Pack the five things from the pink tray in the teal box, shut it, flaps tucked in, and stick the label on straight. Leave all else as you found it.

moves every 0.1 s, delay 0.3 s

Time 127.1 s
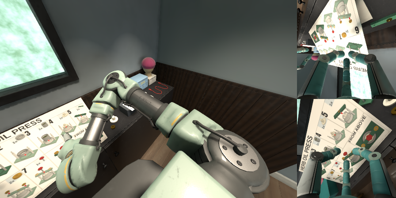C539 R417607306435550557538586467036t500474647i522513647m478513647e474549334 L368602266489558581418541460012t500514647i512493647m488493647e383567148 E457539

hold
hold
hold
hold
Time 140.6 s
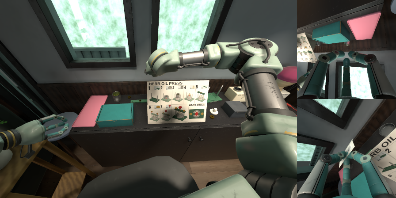C542 R517563392495550586503587450000t500492646i505504646m494504646e588525325 L404601329532558575409541507012t500514647i512493647m488493647e357565220 E488542

Rm510493492
Ri490492492
hold
Rm509492493
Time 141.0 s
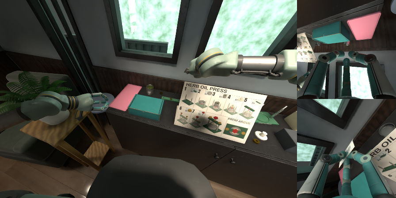C543 R565563380521550584488587451000t500492646i505504646m494504646e613525295 L438600354553558562415541534012t500514647i512493647m488493647e360565264 E505543

Rt500511494i491492492
R496498498i490492492 L505500499t500504500i504498500m496497500
R478493496501501500500m510493493 L520508502497500500500t500507500i506497500m494496500
R458489493i489492493 L536516505495501501500
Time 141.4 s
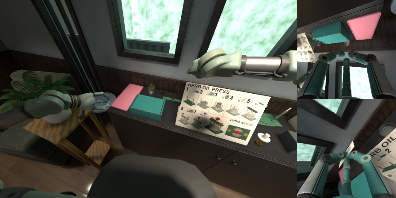C543 R567563379522550584488587452000t500493646i506504645m494504645e614525293 L440600354554558562416541535012t500514647i512493647m488493647e361565266 E506543

R442486492502501499500m511492493 L548522508493501501500
R436489491502502499500 L551524509492501501500
R435497491i488492492 L552525509492501501500
R437508490502502500500i489492492m510492493 L553525508492501501500
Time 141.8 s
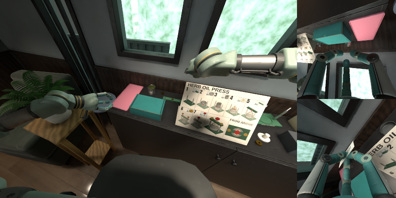C543 R561561378522549584487587452000t500493646i506504645m494504645e609522297 L444603355554559560416542534023t500520647i517491647m483490647e363570270 E506543

R443522490502501500500i488492492m511492493 L554524509492501501500
R449534491502501500500 L554522511492501502500
R456545492502501500500 L553519517492502503500
R460551493 L550513525493503505500
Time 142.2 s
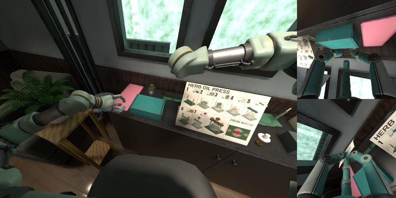C543 R540560376524548584487588454000t500493646i506504645m494504645e591516305 L461612358554565553416544531026t500521647i518490647m482489647e374583285 E506543

R462553493502501500500 L543504534494505506500
R463554493 L534493542495506508500
R464554493 L523483547496507509500
R464553494501500499500 L514476549498508510500
